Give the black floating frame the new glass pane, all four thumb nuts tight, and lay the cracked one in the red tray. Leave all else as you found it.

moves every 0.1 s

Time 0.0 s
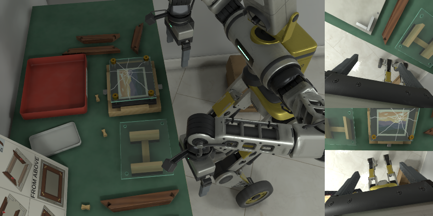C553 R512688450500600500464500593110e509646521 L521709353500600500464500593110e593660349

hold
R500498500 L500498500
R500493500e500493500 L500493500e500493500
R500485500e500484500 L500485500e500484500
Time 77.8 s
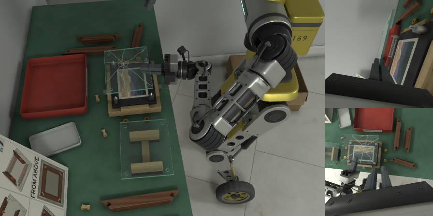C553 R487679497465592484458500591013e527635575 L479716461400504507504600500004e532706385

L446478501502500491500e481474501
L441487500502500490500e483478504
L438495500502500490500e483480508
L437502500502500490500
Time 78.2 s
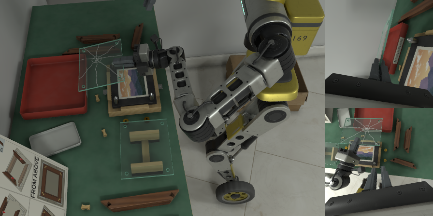C553 R487679498465592484458500591013e527635575 L455710461402520507520598503004e524696387

L437506501501500490500
L437509500501500489500
L437510500502499489500
L439509500502499489500
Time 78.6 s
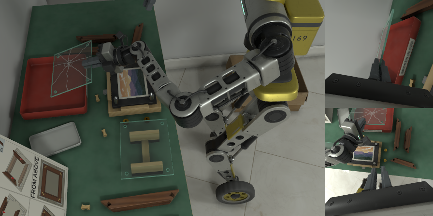C553 R487679498465592484458500591013e527635575 L431713461406535507535594505004e517690396

L445507501501500491500
L452504500501500492500
L469503500
L485501500500500498500
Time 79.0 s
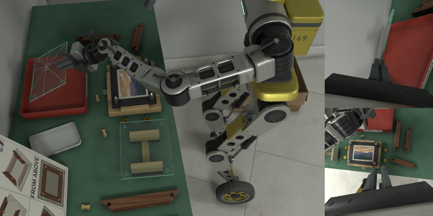C553 R487679498465592484458500591013e527635575 L407716462413548508548587507004e510685411

L495501499
hold
hold
hold
L500502500
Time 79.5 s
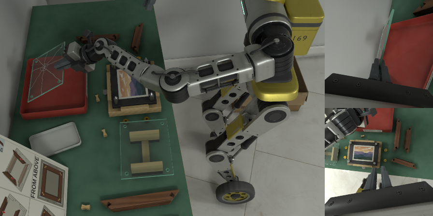C553 R487679498465592484458500591013e527635575 L406716462413549508549587507004e510684412

L498505499
L495511499
L493517499
L492522499
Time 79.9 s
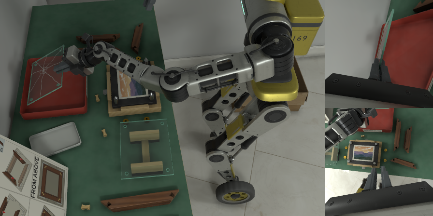C553 R487679498465592484458500591013e527635575 L404721461413549508549587507004e510686415

L492521498500499501500
L494516499
L496510499
L498504500
